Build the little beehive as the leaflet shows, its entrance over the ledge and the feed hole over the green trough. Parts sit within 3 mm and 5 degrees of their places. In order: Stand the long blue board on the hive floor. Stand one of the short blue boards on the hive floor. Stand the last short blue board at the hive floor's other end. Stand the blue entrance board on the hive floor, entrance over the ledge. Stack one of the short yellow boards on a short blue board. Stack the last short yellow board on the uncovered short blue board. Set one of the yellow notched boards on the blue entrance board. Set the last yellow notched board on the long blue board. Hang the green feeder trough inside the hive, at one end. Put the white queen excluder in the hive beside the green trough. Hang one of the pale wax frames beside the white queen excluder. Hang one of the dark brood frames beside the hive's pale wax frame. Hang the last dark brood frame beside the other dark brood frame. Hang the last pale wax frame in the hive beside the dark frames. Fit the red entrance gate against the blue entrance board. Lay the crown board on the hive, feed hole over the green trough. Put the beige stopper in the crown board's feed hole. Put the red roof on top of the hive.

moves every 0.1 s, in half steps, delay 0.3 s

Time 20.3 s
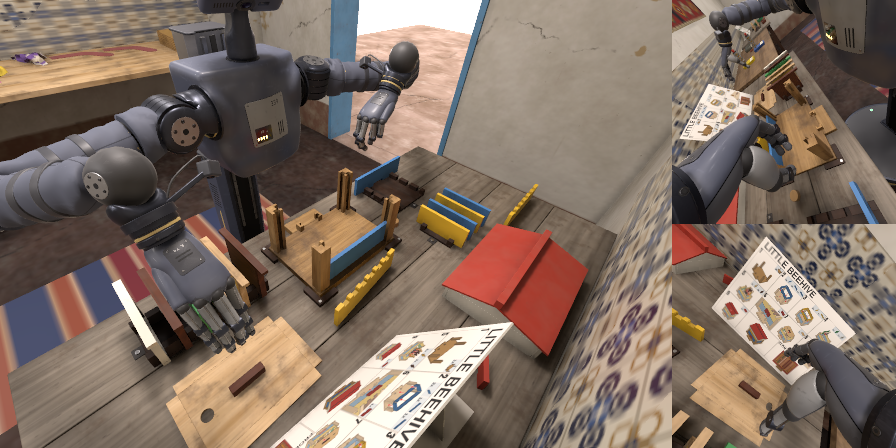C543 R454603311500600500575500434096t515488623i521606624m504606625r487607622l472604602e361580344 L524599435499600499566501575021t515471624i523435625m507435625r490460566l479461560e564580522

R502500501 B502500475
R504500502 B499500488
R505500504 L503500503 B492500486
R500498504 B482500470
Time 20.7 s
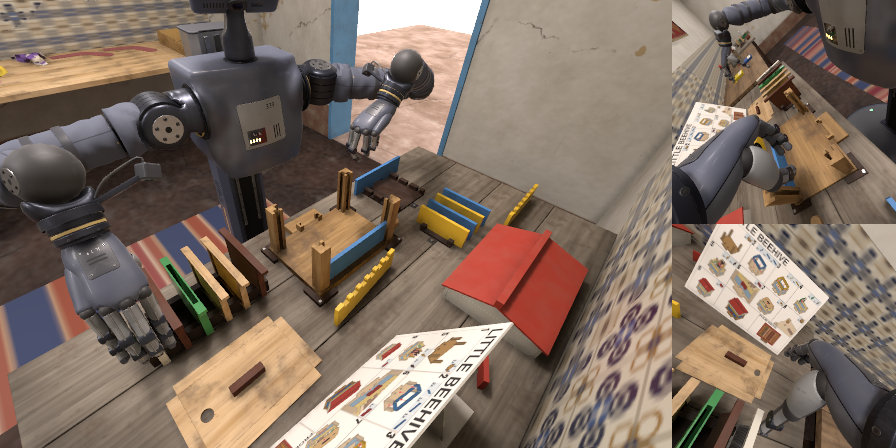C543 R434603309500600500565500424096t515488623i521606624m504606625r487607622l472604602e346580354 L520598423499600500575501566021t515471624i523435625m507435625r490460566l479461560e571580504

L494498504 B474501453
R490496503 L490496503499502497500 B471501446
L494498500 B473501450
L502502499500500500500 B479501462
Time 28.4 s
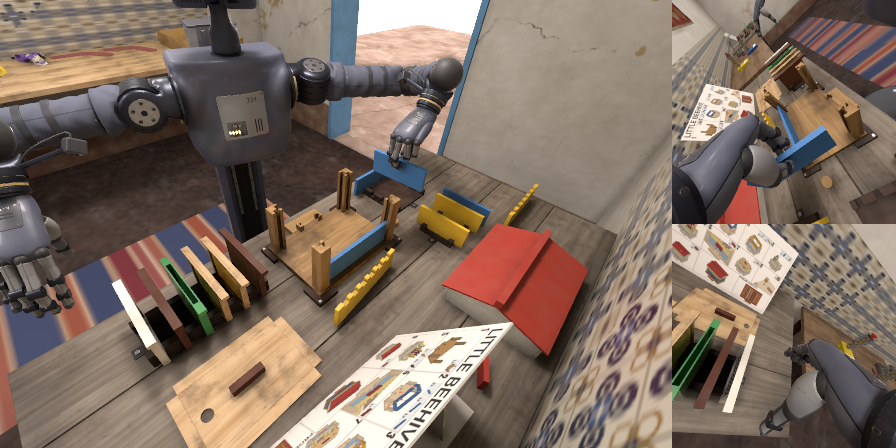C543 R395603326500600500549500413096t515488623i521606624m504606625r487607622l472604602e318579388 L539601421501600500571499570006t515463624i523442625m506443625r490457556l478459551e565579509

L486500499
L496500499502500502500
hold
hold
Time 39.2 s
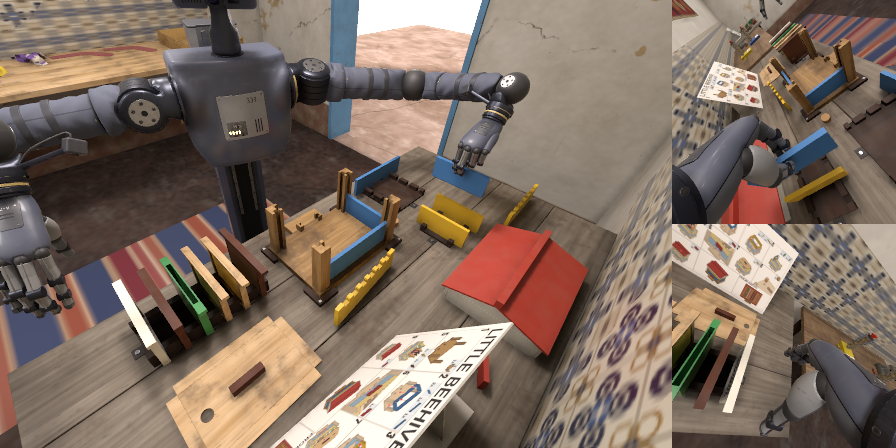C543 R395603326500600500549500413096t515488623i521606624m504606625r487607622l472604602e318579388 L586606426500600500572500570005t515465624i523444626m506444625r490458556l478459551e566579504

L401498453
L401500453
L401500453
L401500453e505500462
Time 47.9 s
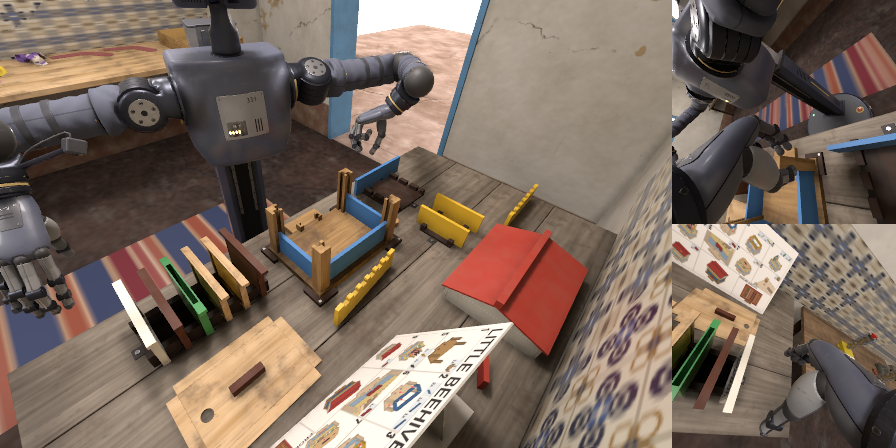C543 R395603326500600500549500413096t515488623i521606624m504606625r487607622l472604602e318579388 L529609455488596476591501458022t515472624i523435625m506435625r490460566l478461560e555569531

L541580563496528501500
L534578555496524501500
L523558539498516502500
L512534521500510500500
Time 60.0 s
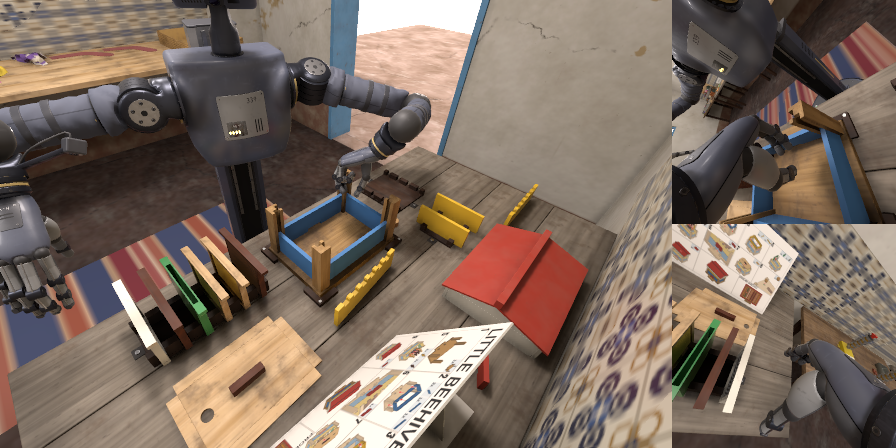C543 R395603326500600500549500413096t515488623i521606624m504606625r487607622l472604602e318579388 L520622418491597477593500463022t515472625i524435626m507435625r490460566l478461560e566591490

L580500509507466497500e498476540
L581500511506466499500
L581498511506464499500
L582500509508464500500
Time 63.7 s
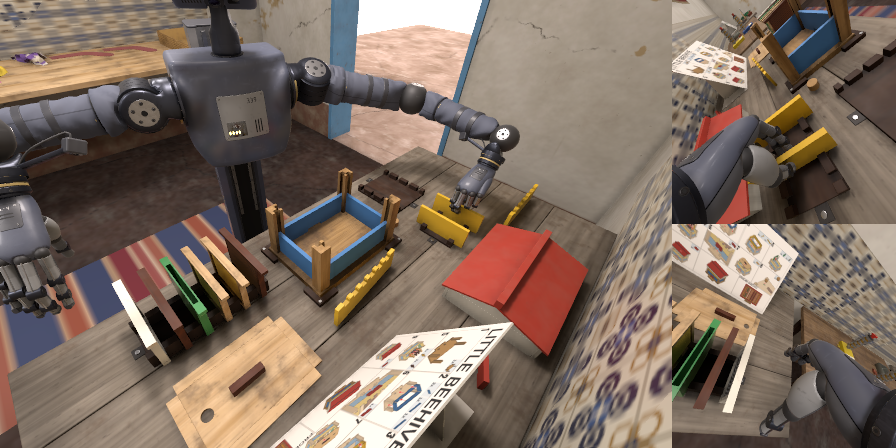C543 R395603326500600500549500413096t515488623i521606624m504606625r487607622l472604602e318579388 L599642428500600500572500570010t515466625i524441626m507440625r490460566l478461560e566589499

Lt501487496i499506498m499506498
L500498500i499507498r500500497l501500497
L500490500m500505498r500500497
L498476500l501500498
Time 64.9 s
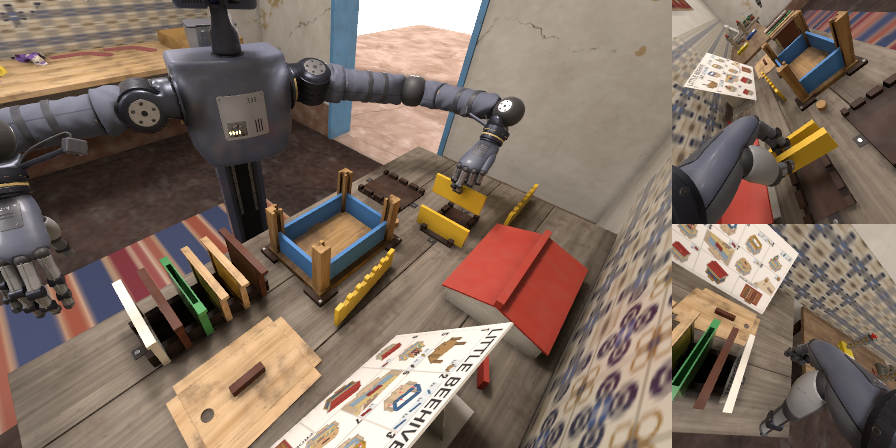C543 R395603326500600500549500413096t515488623i521606624m504606625r487607622l472604602e318579388 L590619427501600500571499570006t515463624i524443625m506442625r490459558l479460553e566582505

L410452491e497484518
L404470490r499499499l500499499e497484518
L398486489
L396496488
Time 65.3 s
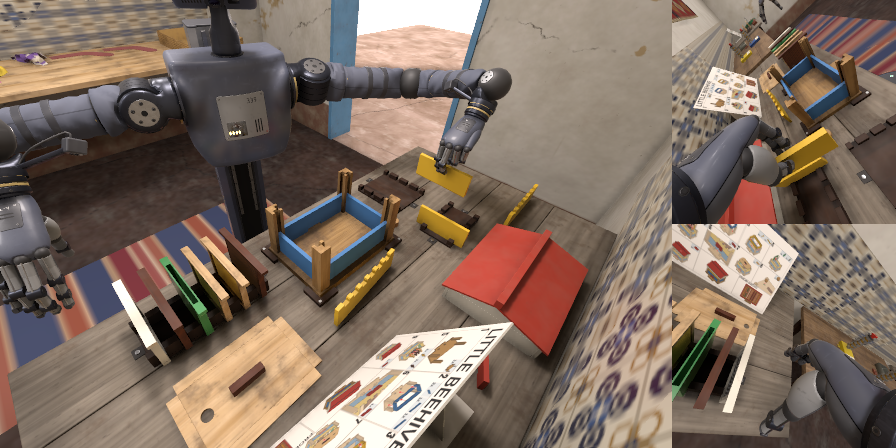C543 R395603326500600500549500413096t515488623i521606624m504606625r487607622l472604602e318579388 L572604425500600500571500570006t515463624i524443625m506442625r490458557l478459552e565579510

L396500488
L396500488
L400500489
L410500491
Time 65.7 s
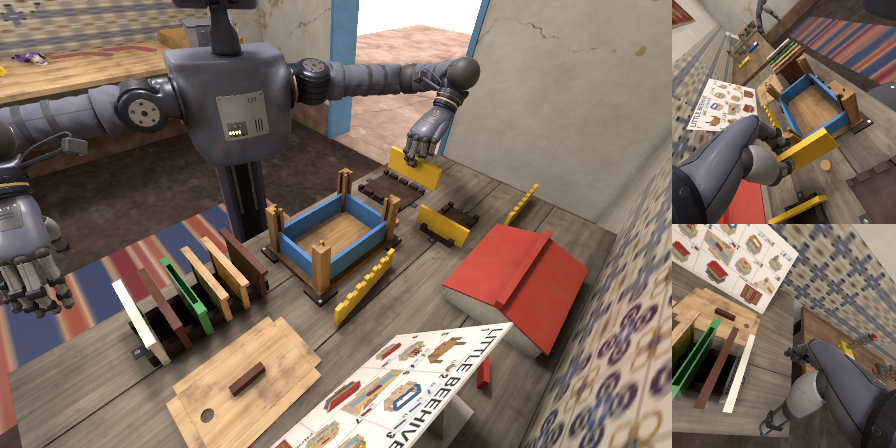C543 R395603326500600500549500413096t515488623i521606624m504606625r487607622l472604602e318579388 L550601423500600500571500570006t515463624i524443625m506442625r490458556l478458551e564578512

L438500492
L468500496
L488500500
hold
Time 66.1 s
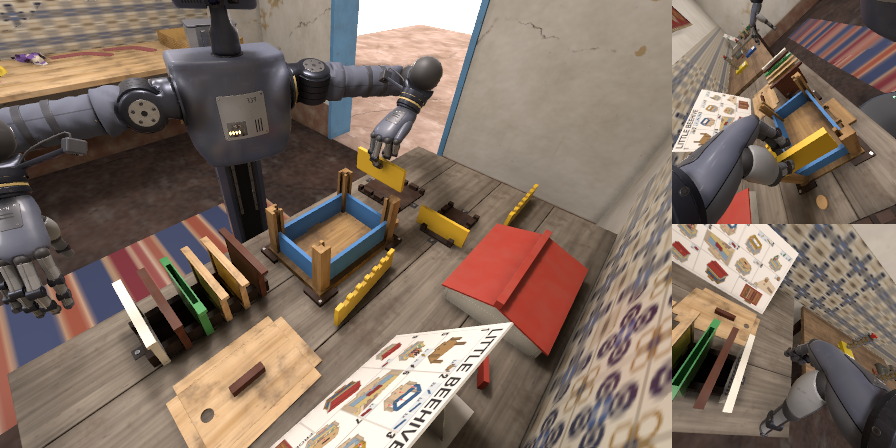C543 R395603326500600500549500413096t515488623i521606624m504606625r487607622l472604602e318579388 L529601421500600500571500570006t515463624i524443625m506442625r490458556l478458551e565579508

hold
hold
L502504500
L502508500498500502500
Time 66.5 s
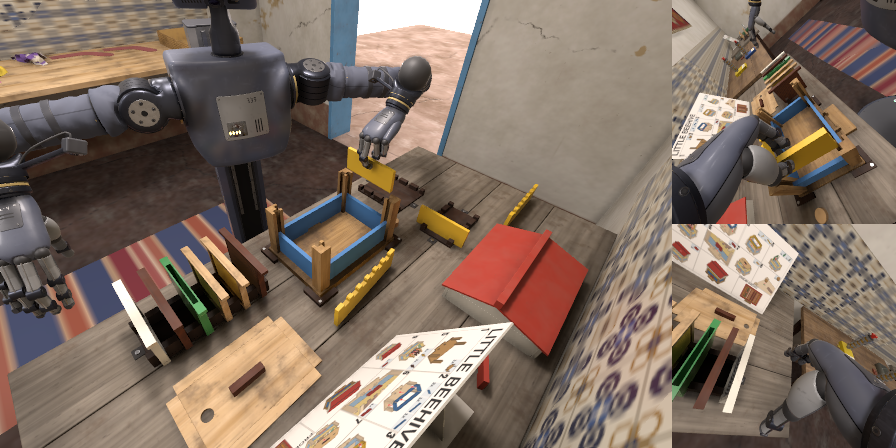C543 R395603326500600500549500413096t515488623i521606624m504606625r487607622l472604602e318579388 L526601421500600500571500570006t515463624i524443625m506442625r490458556l478458551e565579507

L502512502495498503500
L504516503495498505500
L502516502
L500514500
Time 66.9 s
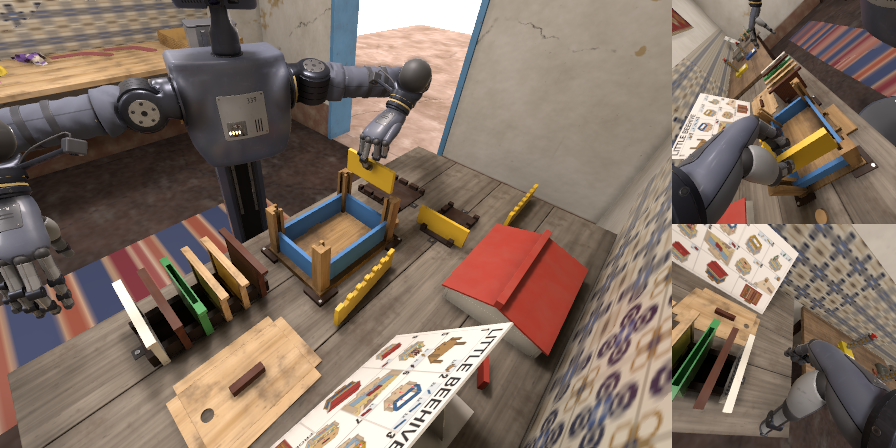C543 R395603326500600500549500413096t515488623i521606624m504606625r487607622l472604602e318579388 L527603421499600498571502571006t515463624i524443625m506442625r490458556l478458551e565579509

L500518500
L500520500
L500516500
L500510500
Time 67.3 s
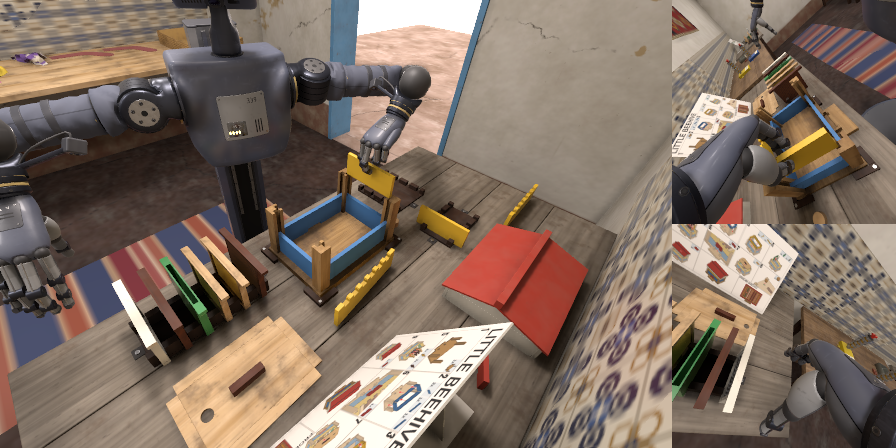C543 R395603326500600500549500413096t515488623i521606624m504606625r487607622l472604602e318579388 L527607421497600497570504571006t515463624i524443625m506442625r490458556l478458551e564579512

L500506500
hold
hold
hold
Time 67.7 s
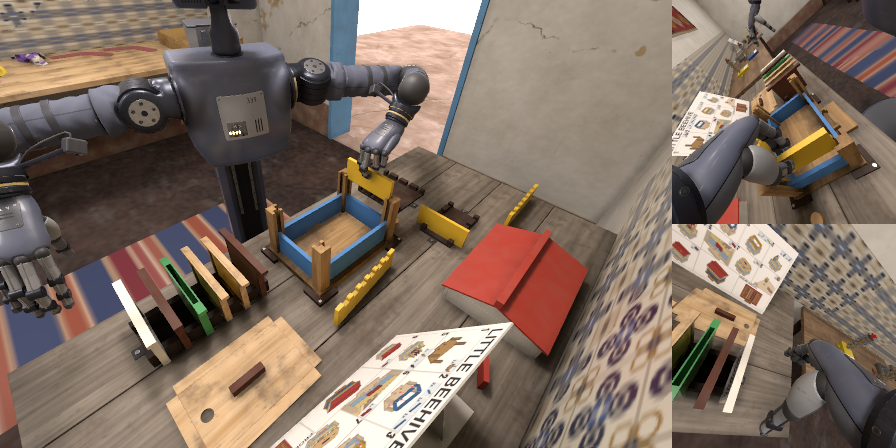C543 R395603326500600500549500413096t515488623i521606624m504606625r487607622l472604602e318579388 L527609421497600497570504571006t515463624i524443625m506442625r490458556l478458551e564579512

L500506502
L500518502
L500532500
L500544500
L500548502
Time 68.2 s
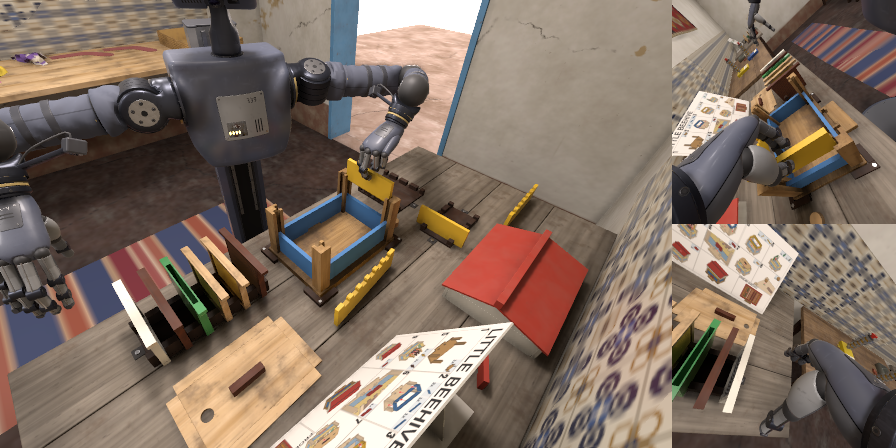C543 R395603326500600500549500413096t515488623i521606624m504606625r487607622l472604602e318579388 L527611421497600497570504571006t515463624i524443625m506442625r490458556l478458551e564579513

L500544500
L500530500
L500518500
hold
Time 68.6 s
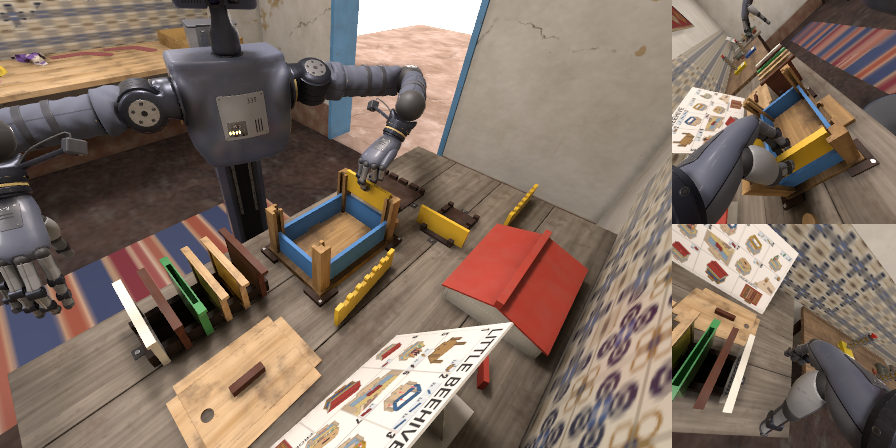C543 R395603326500600500549500413096t515488623i521606624m504606625r487607622l472604602e318579388 L527621421497600497570504571006t515463624i524443625m506442625r490458556l478458551e563580514

hold
Lt501492498i499505498m500504498r500499500
Lt500497499i499502499m500501499r500499500
Lt500501500i500499500m500499500r500501500
Lt500502500i500498500m500498500r500501500
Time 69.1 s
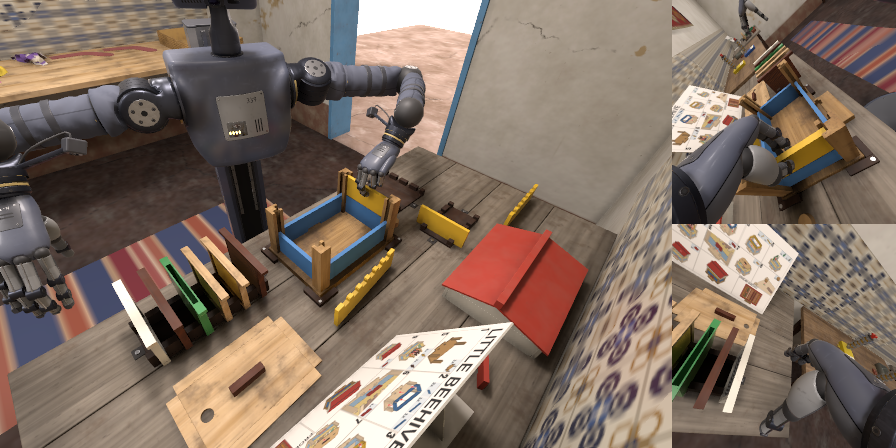C543 R395603326500600500549500413096t515488623i521606624m504606625r487607622l472604602e318579388 L527624421497600497570504571007t515464624i524442625m506442625r490457556l478458551e563581515

Lt500503500i500497500m500497500
Lt500504500i500496500m500496500
Lt500505500i500494500m500495500r500501504l500502504
Lt500504500l500501503
Lt500503500r500501507l501502505
Ll501500503
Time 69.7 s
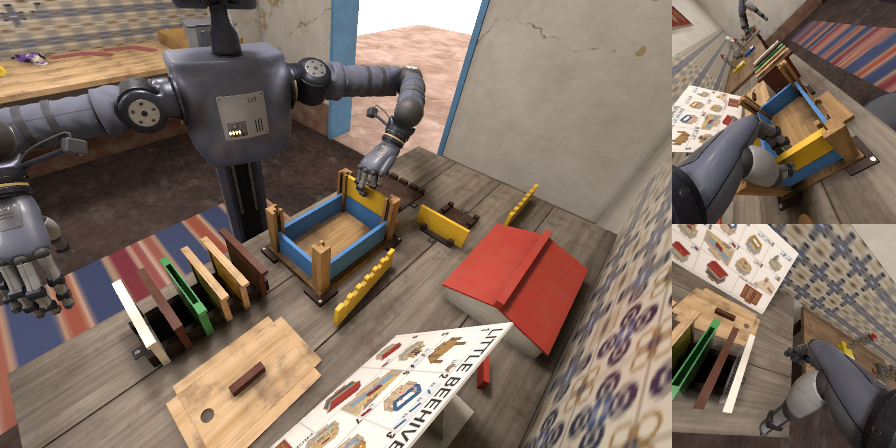C543 R395603326500600500549500413096t515488623i521606624m504606625r487607622l472604602e318579388 L527624421497600497570504571015t515468624i524438625m506438625r490458556l478458551e563581515

L500498500r500500504l500500503
L500484500r500500502l500500502
L502466500r500500502
L510450500l500500501
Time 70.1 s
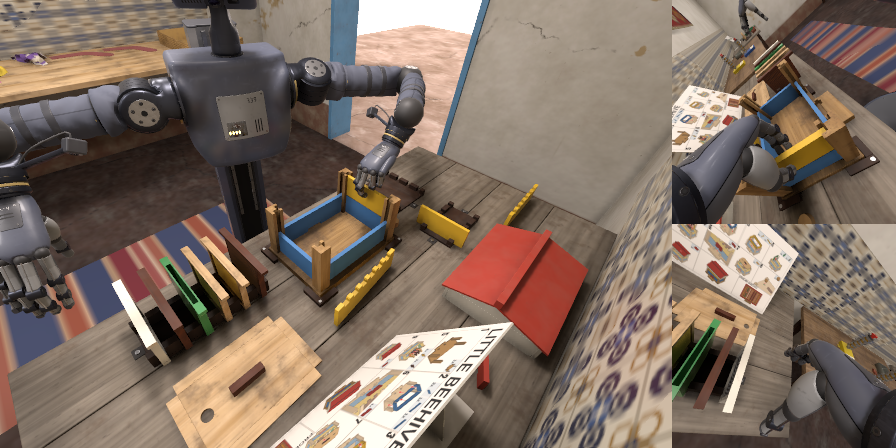C543 R395603326500600500549500413096t515488623i521606624m504606625r487607622l472604602e318579388 L527624421497600497570504571021t515471624i524435625m506435625r490460564l478460556e563581515

L523446496l501500501
L552466492
L584490487502500498500
L600500486l500501501
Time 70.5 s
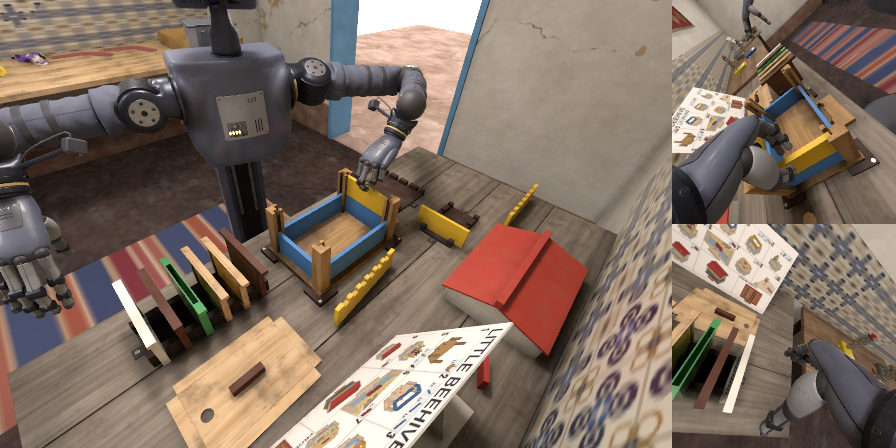C543 R395603326500600500549500413096t515488623i521606624m504606625r487607622l472604602e318579388 L528615421497600497570504571022t515472624i524435625m506435625r490460566l478460558e563580514

L605502483502500498500e508500477
L607504484503502496500e508506469
L605510485e509510461
L596534486
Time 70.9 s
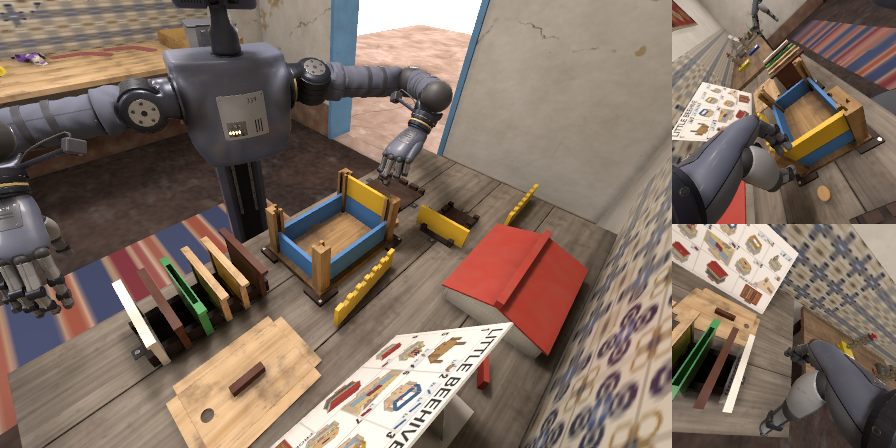C543 R395603326500600500549500413096t515488623i521606624m504606625r487607622l472604602e318579388 L547613418497600498570503571022t515472624i524435625m506435625r490460566l479461559e565580510

L590554487501500496500
L581572489503500496500
L569574491
L546558494
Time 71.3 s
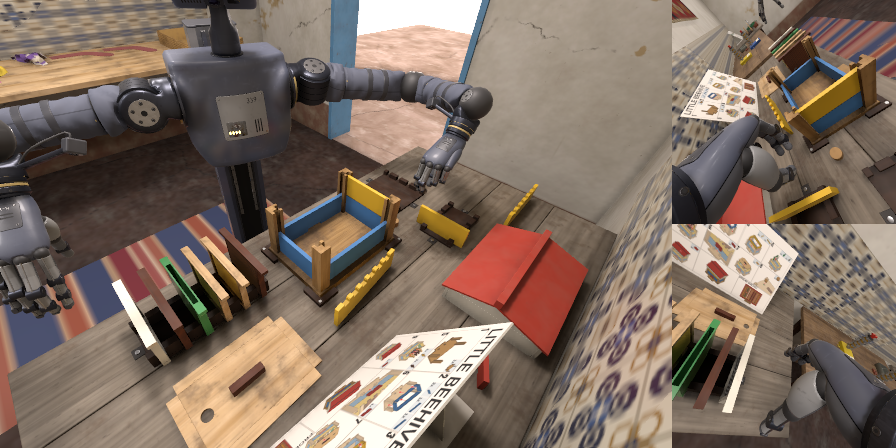C543 R395603326500600500549500413096t515488623i521606624m504606625r487607622l472604602e318579388 L569617415499600499571502570022t515472624i524435625m506435625r490460566l479461560e566584502

L523534496
L508514500500500498500
hold
hold
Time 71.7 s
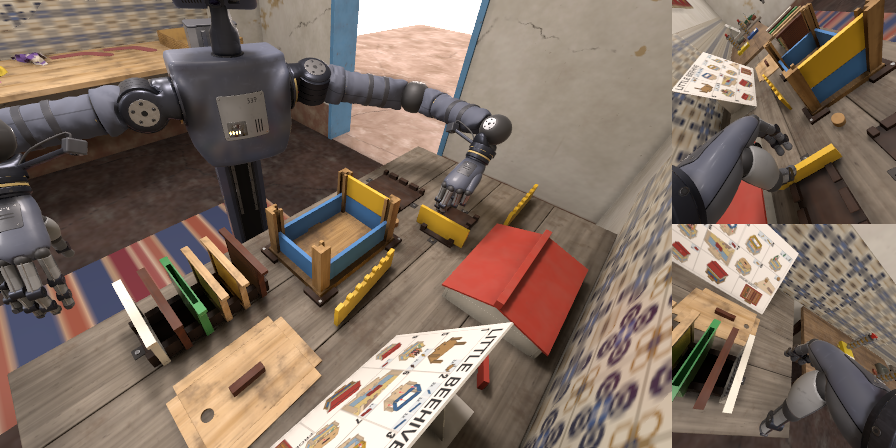C543 R395603326500600500549500413096t515488623i521606624m504606625r487607622l472604602e318579388 L582631413499600500571500570022t515472624i524435625m506435625r490460566l479461560e566588496

hold
L500504500
L500508500
L500520500
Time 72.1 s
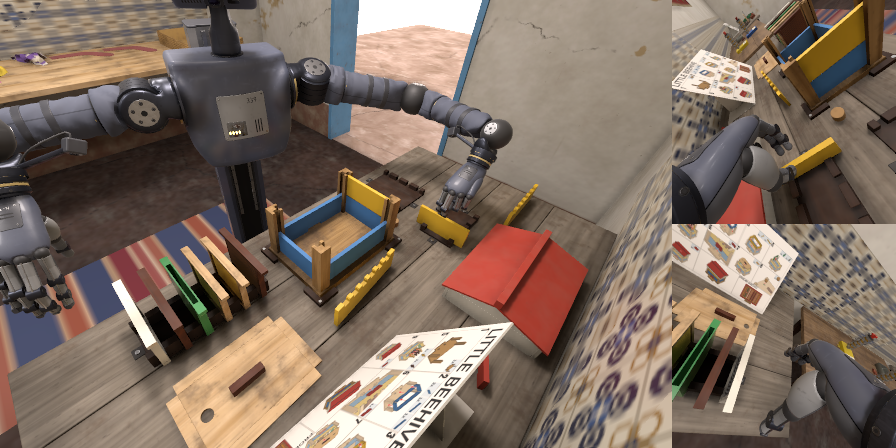C543 R395603326500600500549500413096t515488623i521606624m504606625r487607622l472604602e318579388 L583632413500600500571500570022t515472624i524435625m506435625r490460566l479461560e566588496

L500532500
L500538500
L500534500
L500524500
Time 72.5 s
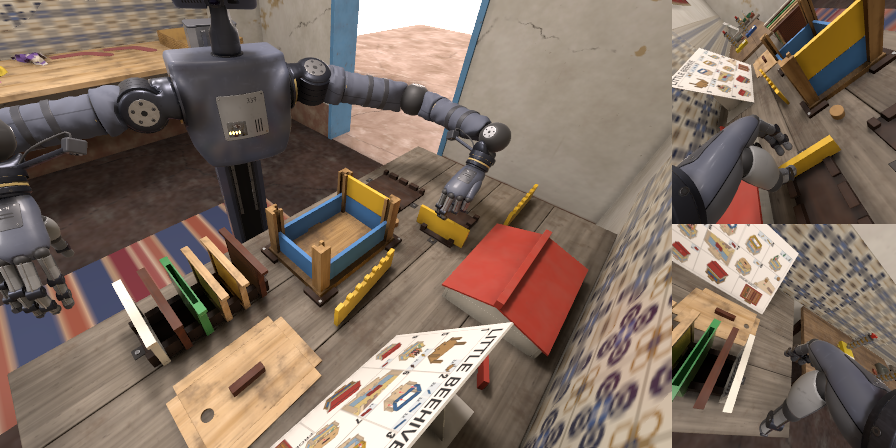C543 R395603326500600500549500413096t515488623i521606624m504606625r487607622l472604602e318579388 L583637413500600500571500570022t515472624i524435625m506435625r490460566l479461560e566589496

L500512500
hold
hold
Lt500496500i500504500m500503500
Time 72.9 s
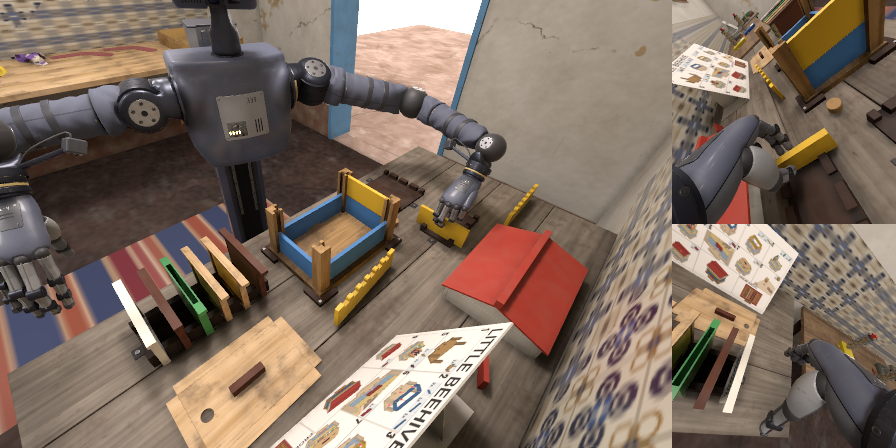C543 R395603326500600500549500413096t515488623i521606624m504606625r487607622l472604602e318579388 L583642413500600500571500570022t515472624i524435625m506435625r490460566l479461560e566591496

L500500500t500495500i500505500m500504500
Lt500495500i500505500m500504500
Lt500496500i500505500m500504500
Lt500496500i500505500m500504500
Lt500498500i500502500m500502500
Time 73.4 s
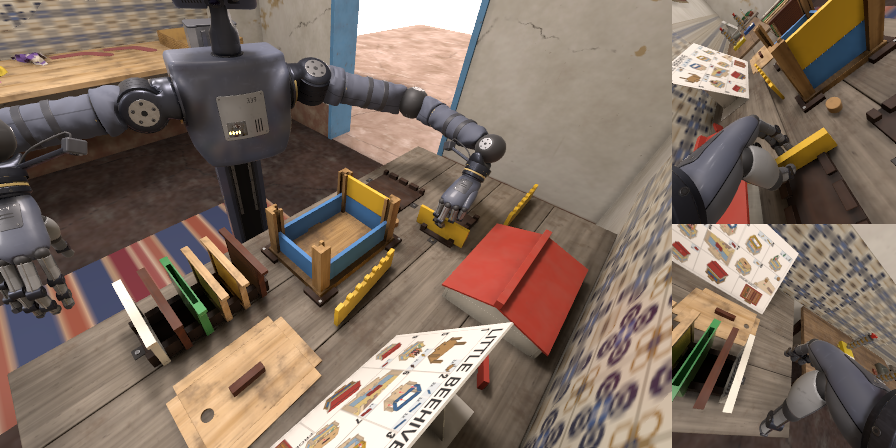C543 R395603326500600500549500413096t515488623i521606624m504606625r487607622l472604602e318579388 L583642413500600500571500570014t515468624i524439625m506438625r490460566l479461560e566591496

Lt501495499i499502499r500500499l500500499
Lt501490497i499504498m500503498r500500497l501500498
L500498500t501488496i499506498m500505498l501499497
L500490500i499506498r500500497
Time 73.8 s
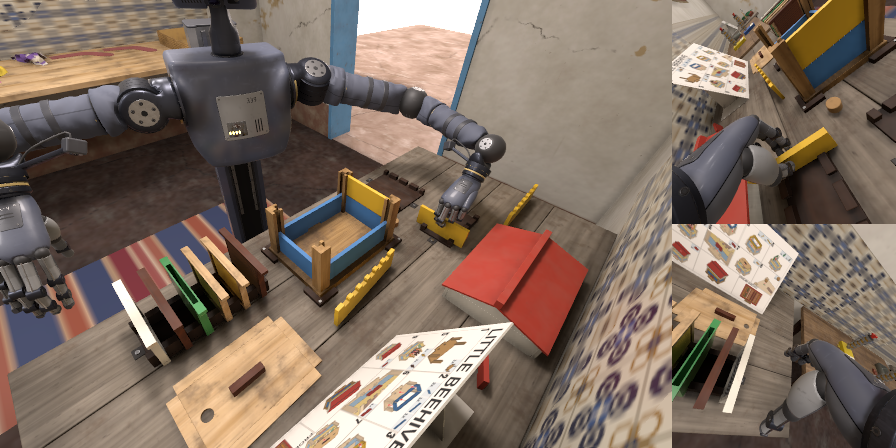C543 R395603326500600500549500413096t515488623i521606624m504606625r487607622l472604602e318579388 L583642413500600500571500570008t515465625i524442626m506442625r490460566l479461560e566591496

L500476500t501489496i499507498m499506498r500500497l501500497
L496448499r500500497l500500498
L489420496r500500497l500500498
L471408490r500500497l500500498
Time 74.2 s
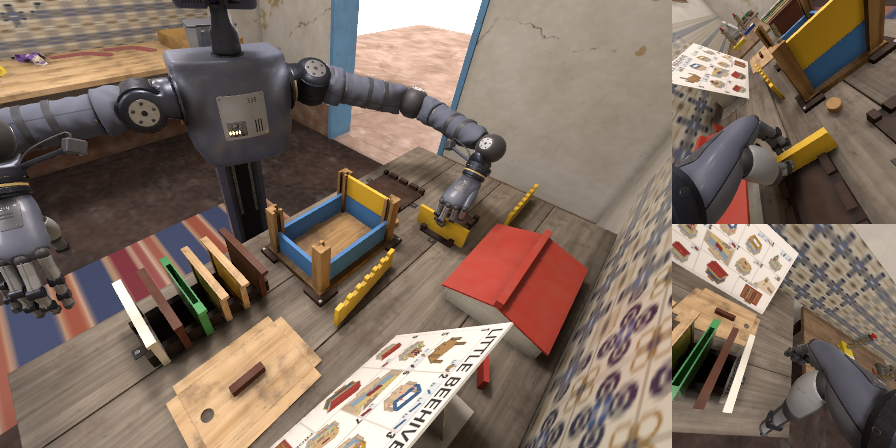C543 R395603326500600500549500413096t515488623i521606624m504606625r487607622l472604602e318579388 L583641413500600500571500570006t515463624i524443625m507442625r490460563l479460556e566590496

L450412482e504470499
L437418478r500499498l500499498e503478494
L431422477e502486490
L428428474e503484482
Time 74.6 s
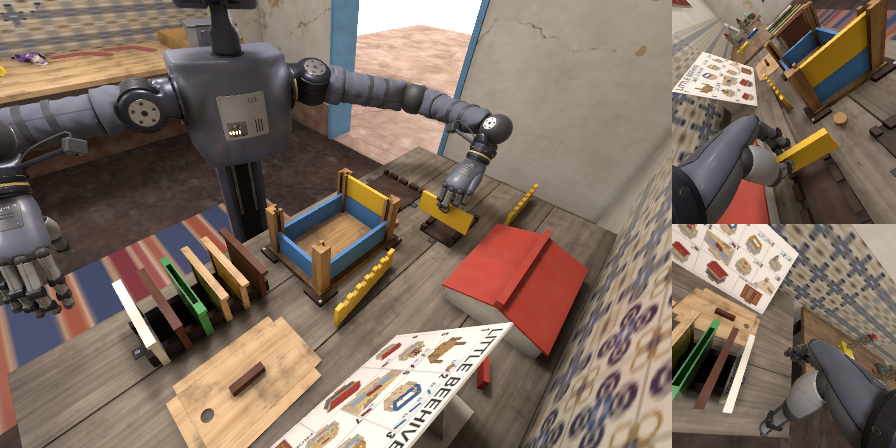C543 R395603326500600500549500413096t515488623i521606624m504606625r487607622l472604602e318579388 L578624411500600500571500570006t515463624i524443625m506443625r490460559l479460553e567585496

L424434471r500499499l500499499
L416450470
L409468466
L405486466r499499499
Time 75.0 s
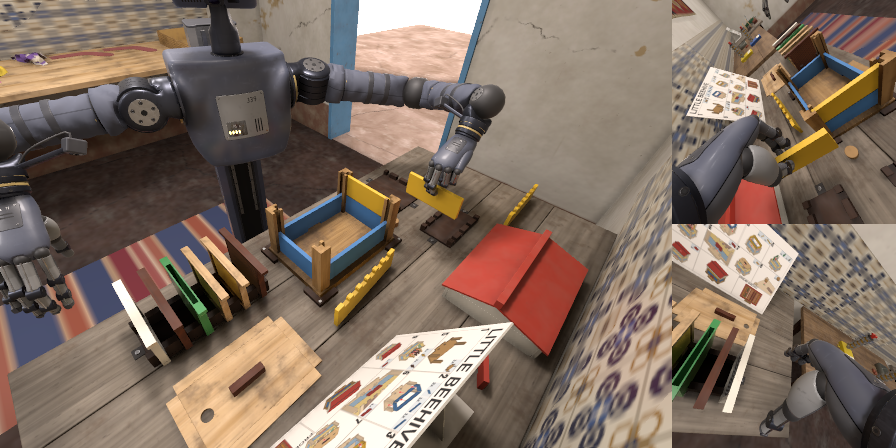C543 R395603326500600500549500413096t515488623i521606624m504606625r487607622l472604602e318579388 L563607406501600500571500570006t515463624i524443625m506443625r490459557l478459552e568582492

L401496465
L401500465
L401500465e497498453
L401500465
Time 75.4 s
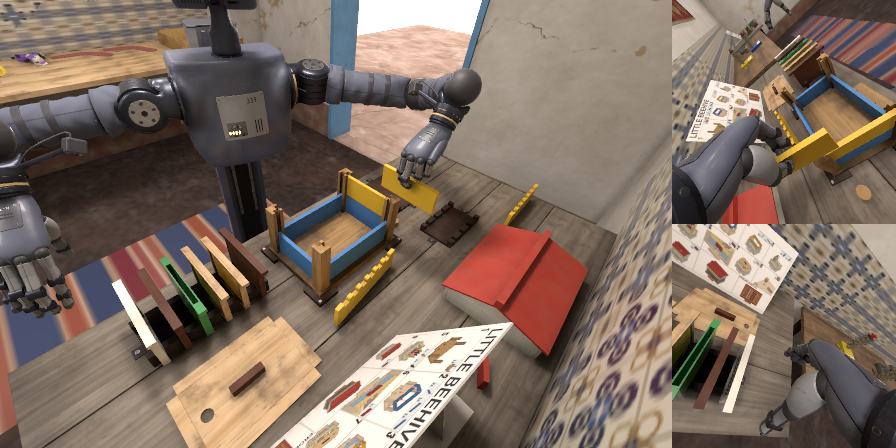C543 R395603326500600500549500413096t515488623i521606624m504606625r487607622l472604602e318579388 L543601398501600500571499570006t515463624i524443625m506443625r490458556l478459551e568582484

L401500465
L401502465
L403500465
L403498465
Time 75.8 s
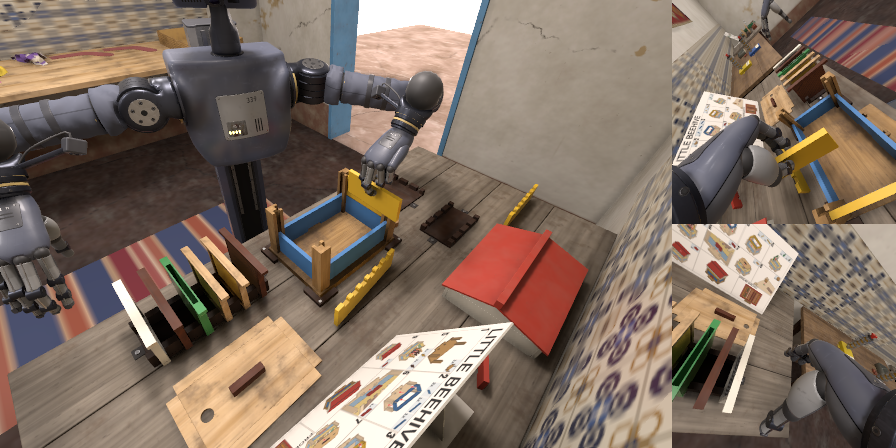C543 R395603326500600500549500413096t515488623i521606624m504606625r487607622l472604602e318579388 L520601390500600500571499570006t515463624i524443625m506443625r490458556l478459551e566582471

L403498465e472488423
L407500466e469486427
L416500470
L441500481
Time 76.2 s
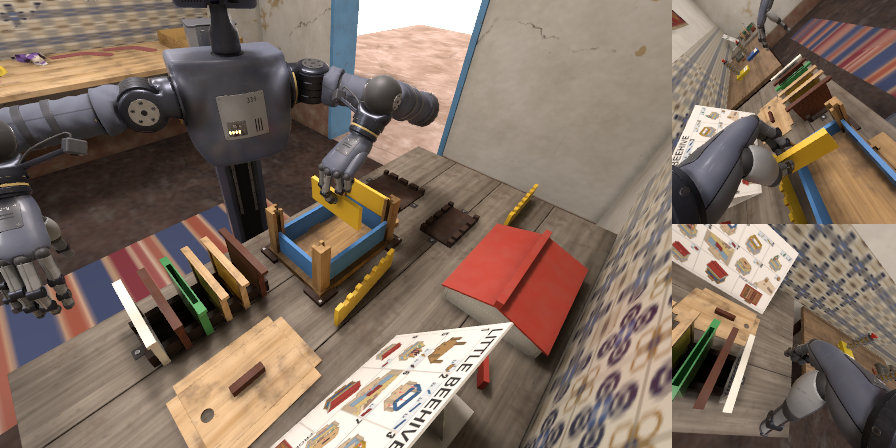C543 R395603326500600500549500413096t515488623i521606624m504606625r487607622l472604602e318579388 L498601383500600501571499570006t515463624i524443625m506443625r490458556l478459551e561581454

L469498490
L490500498
hold
L500500500
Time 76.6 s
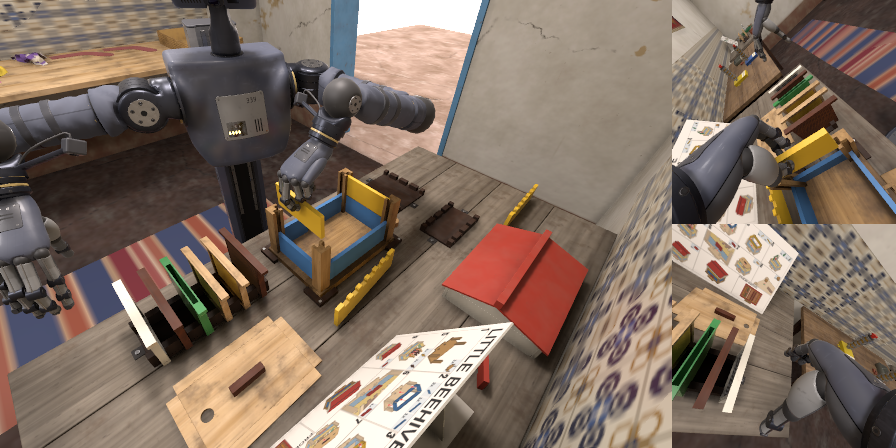C543 R395603326500600500549500413096t515488623i521606624m504606625r487607622l472604602e318579388 L483601377500600501571499570006t515463624i524443625m506443625r490458556l478459551e555580443

hold
L500500500
L502504502498500502500
L504508503497498504500
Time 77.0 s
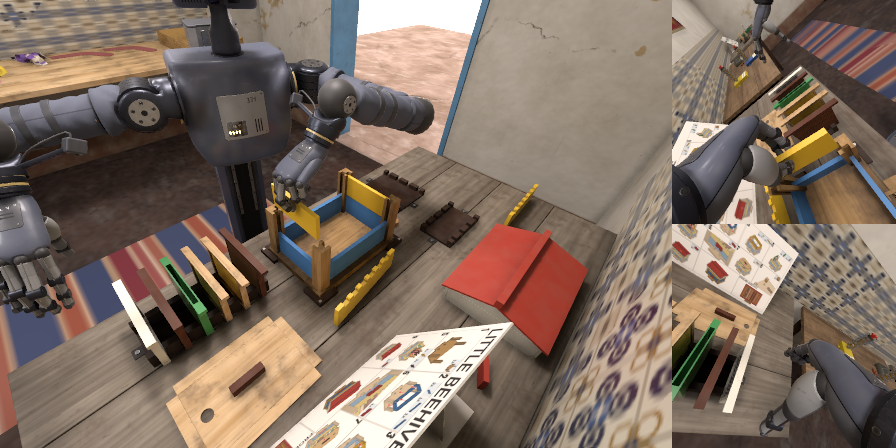C543 R395603326500600500549500413096t515488623i521606624m504606625r487607622l472604602e318579388 L482601377500600500571500570006t515463624i524443625m506443625r490458556l478459551e555580443

L504512503495496503500
L502514502495496505500
L500514500497498504500
L500514500
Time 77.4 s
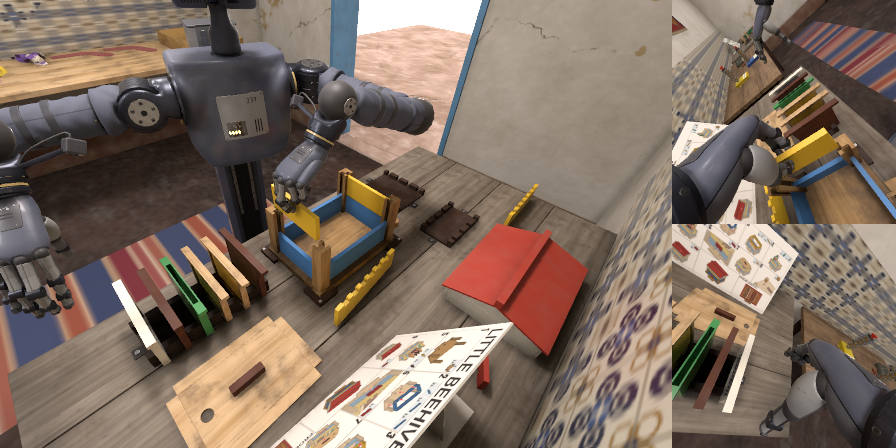C543 R395603326500600500549500413096t515488623i521606624m504606625r487607622l472604602e318579388 L482603377499600499570502571006t515463624i524443625m506443625r490458556l478459551e556581445

L500518500
L500520500
L500516500
L500512500
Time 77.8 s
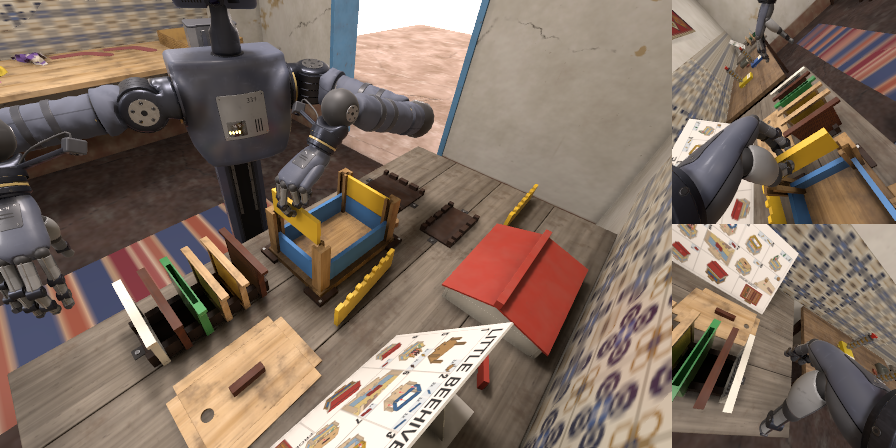C543 R395603326500600500549500413096t515488623i521606624m504606625r487607622l472604602e318579388 L482606377497600497569505572006t515463624i524443625m506443625r490458556l478459551e557584446

hold
hold
hold
L500508502
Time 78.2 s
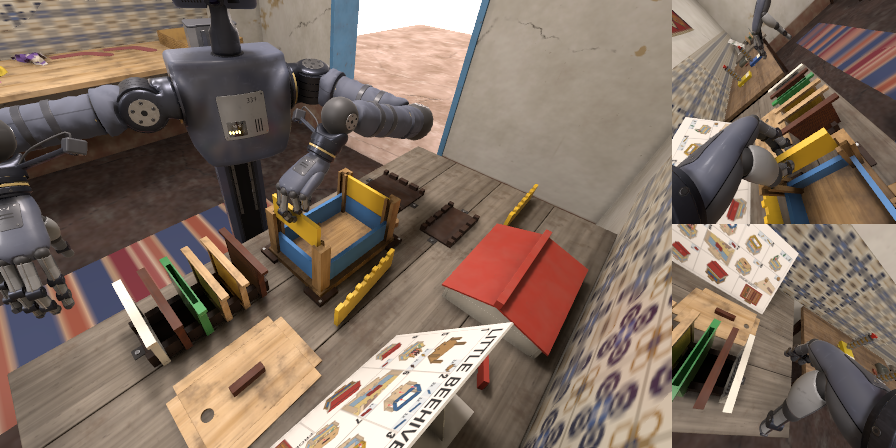C543 R395603326500600500549500413096t515488623i521606624m504606625r487607622l472604602e318579388 L482610377497600497569505572006t515463624i524443625m506443625r490458556l478459551e557586447

L500518502
L500532502
L500544502
L500548500
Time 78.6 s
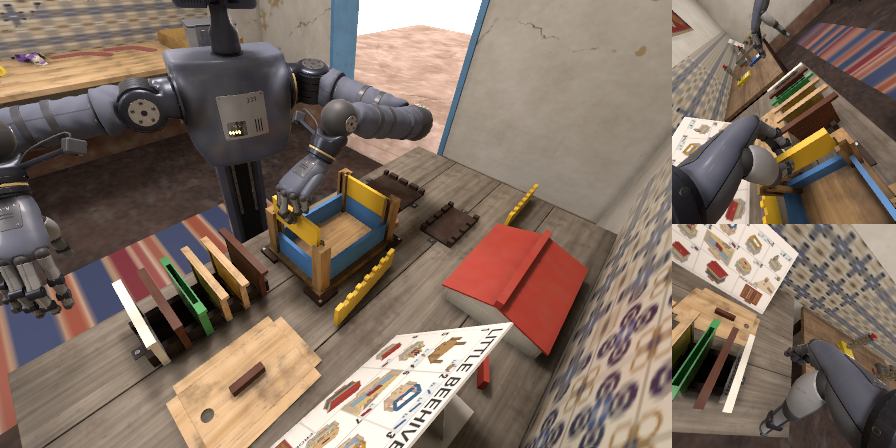C543 R395603326500600500549500413096t515488623i521606624m504606625r487607622l472604602e318579388 L482611377497600497569505572006t515463624i524443625m506443625r490458556l478459551e557587447

L500544500
L500532500
L500516500498500500500
L500506500
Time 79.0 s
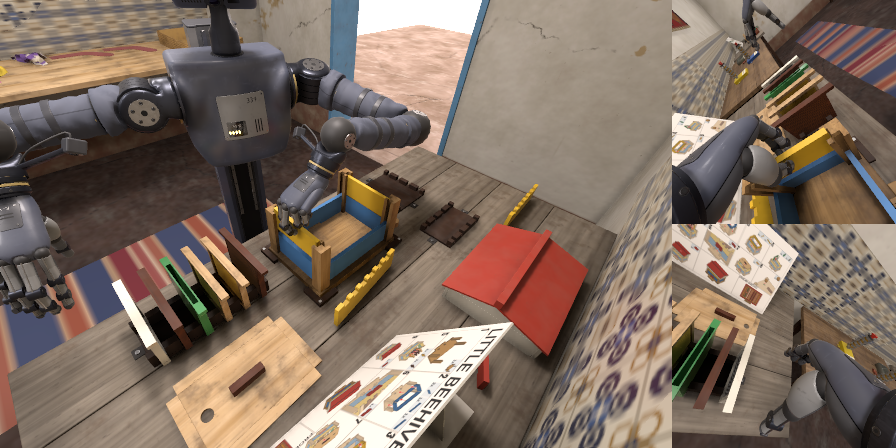C543 R395603326500600500549500413096t515488623i521606624m504606625r487607622l472604602e318579388 L482621377497600497569504572006t515463624i524443625m506443625r490458556l478459551e557592449

hold
hold
L500502500t501494499i499503499m500503499
Lt500499500i500500501m500501500
Lt500501500i500498500m500498500
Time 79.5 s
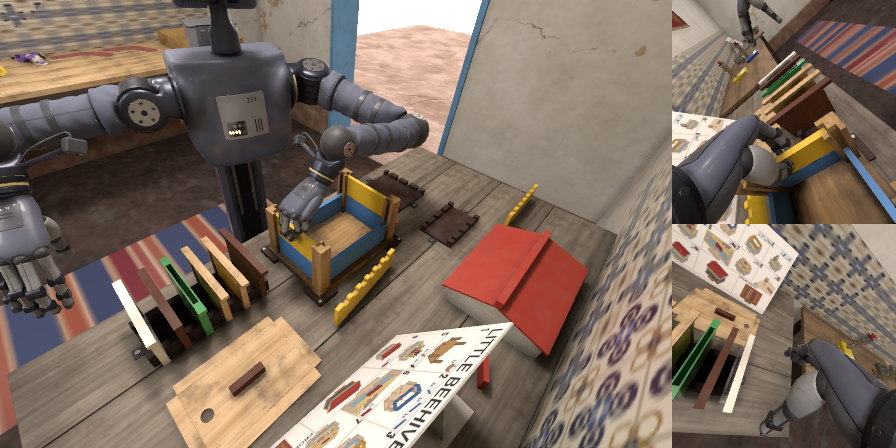C543 R395603326500600500549500413096t515488623i521606624m504606625r487607622l472604602e318579388 L482624377497600496569505572007t514465624i524443626m506442625r490458556l478459551e557593450

Lt500502500i500497500m500497500
Lt500504500i500496500m500496500
Lt500506500i500493500m500495500r500501502l500501501
Lm500495500r500501504l500501504
Ll500501503
Lt501501500r500501506l501501505
Ll501501504
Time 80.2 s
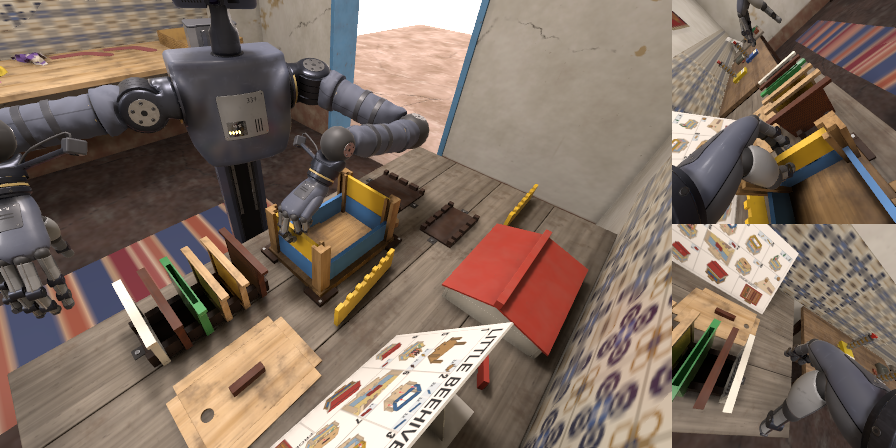C543 R395603326500600500549500413096t515488623i521606624m504606625r487607622l472604602e318579388 L482624377497600496569505572018t514470624i524437626m506437625r490458557l478459552e557594450

L500490500r500501505l501501504
L500474500r500500502
L506458503500498500500r500500501e505470497
L513446507500496500500
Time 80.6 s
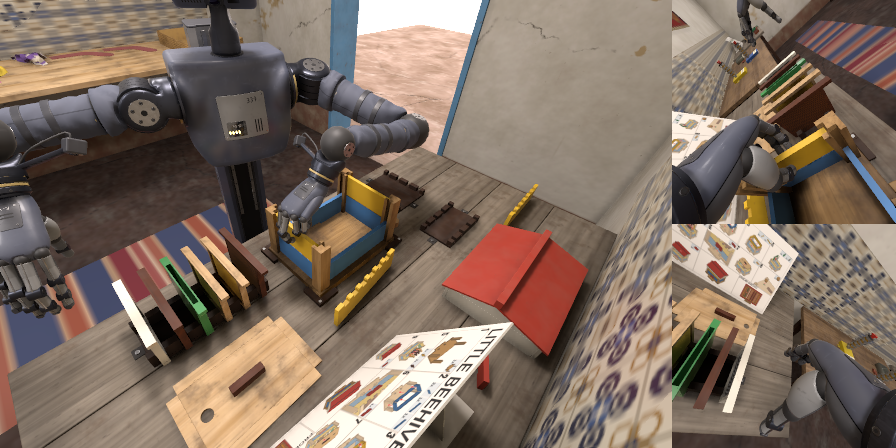C543 R395603326500600500549500413096t515488623i521606624m504606625r487607622l472604602e318579388 L482624377497600496569505572022t515471624i524435626m506435625r490460564l478461558e557593449

L534454515498492498500r500500501
L563478524499484496500
L585494533499478496500
L595498536497476495500
